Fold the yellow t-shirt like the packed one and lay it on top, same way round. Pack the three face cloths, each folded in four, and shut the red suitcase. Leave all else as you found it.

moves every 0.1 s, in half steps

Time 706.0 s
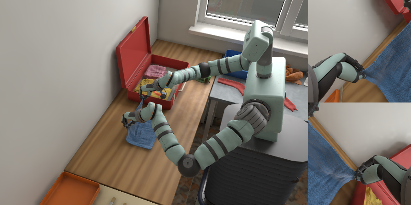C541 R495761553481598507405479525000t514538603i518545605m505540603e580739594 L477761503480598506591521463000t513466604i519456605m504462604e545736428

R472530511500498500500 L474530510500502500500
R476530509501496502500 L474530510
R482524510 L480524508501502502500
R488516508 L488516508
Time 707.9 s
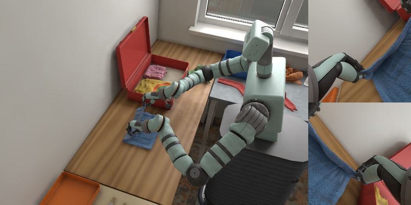C541 R500771551467594511408466520000t514538603i518545605m505540603e586746597 L484771499468594511587534465000t513466604i519456605m504462604e554744422

R536512489502502512500e521522506 L538512488504496513500
R536518489502502512500e520522502 L538518488504496513500
R534518490502502514500e521524502 L538520487504496513500
R534520490502502514500 L538520487503496511500
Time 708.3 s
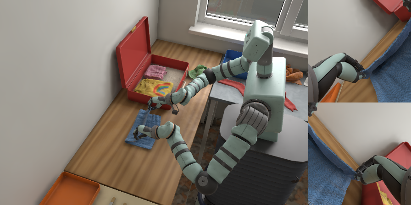C541 R507775548458590512412456520000t514538603i518545605m505541603e591752598 L491775496458590513584544469000t513466604i519456605m504462604e563750418

R534522490503500511500 L538518488503498511500
R533520490503500511500 L536520489504498513500
R531520491504498513500 L536522489504498513500
R531522491503498511500 L534522490503498511500i497519490
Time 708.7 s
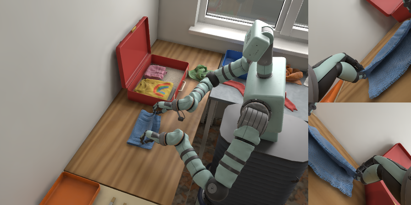C541 R514780546450585515417448518000t514538603i518545605m505541603e596757598 L499780494450585515580552472000t513466604i519456605m504462604e574756415

R525518494503500510500 L527518492503498510500
R518512497502500508500 L520512496502500506500
R510506497 L512506498501500504500
hold
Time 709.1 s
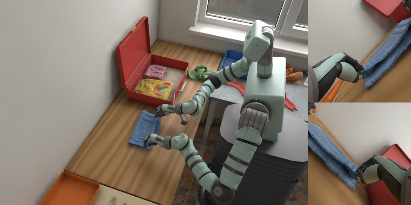C541 R517783545446583516419444518000t514538603i518545605m505541603e599760598 L502783493446583516578556473000t513466604i519456605m504462604e580759414

R502498501
hold
hold
R504498501 L504500501e495496497
R508502500501500502500e497496505 L508502498499500502500
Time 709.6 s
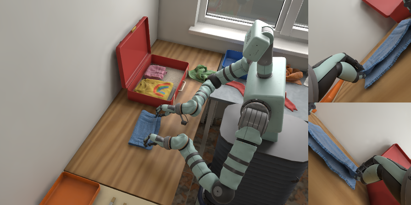C541 R517783545446583516419444518000t514538603i518545605m505541603e600760598 L502783493446583516578556473000t513466604i519456605m504462604e580759414

R508504498501500504500e499498504 L508502498
R508504498 L508502500501500502500
hold
L502498499
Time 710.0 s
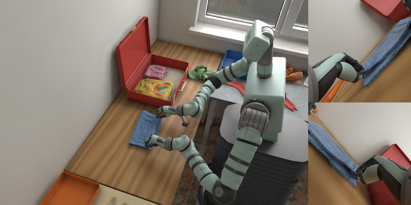C541 R518785544445582516420443517000t514538603i518545605m505541603e600760598 L503784492445582516577557473000t513466604i519456605m504462604e581759413

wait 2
Rt503525486 L502496501t504470484
Rt502519491i499485493m499497498 Lt502477489i498514493m500505497
Rt500505498i500494498m499502501 Lt500491497i499505498m500497500
R501496502t499495501i500501500m499506502 Lt500501500i500498500m500491501
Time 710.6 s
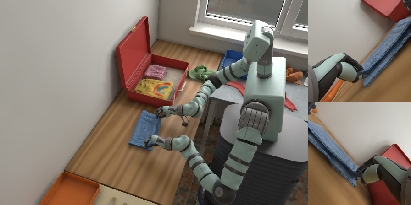C541 R518785544445582516420443517000t513538603i517545605m504540603e600760598 L503784492445582516577557473000t513466604i517455605m503462604e581759413

Rt500493501i501502500m500507502 L500496500t500503500i501498500m500490501
Rt499493501m500507502 Lt499503501m500492501
Rt499493501i500502499m500508501 Lt499504501i500498500m500493501
R502496501t499494501i500502499m500508501 L502494501t500503500i500497500m500497500
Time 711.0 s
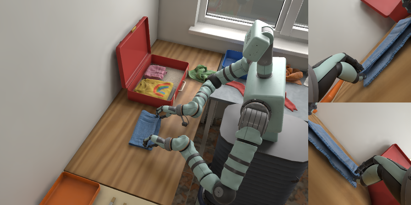C541 R518784545445582516420443517005t513530604i518549606m504547605e600760598 L503784492445582516577557473004t513469605i518453605m503451605e581759413

R502494501t500497500i500502499m500509501
R504494501t500498500i500503499m500508501 L504494501t500504500i500496500m500498500
R506494500t500498500i499504500m500507501 L506494500t500503500
R510494499t500497500i499505500m500507501 L510494497t500505500i500495500m500496500
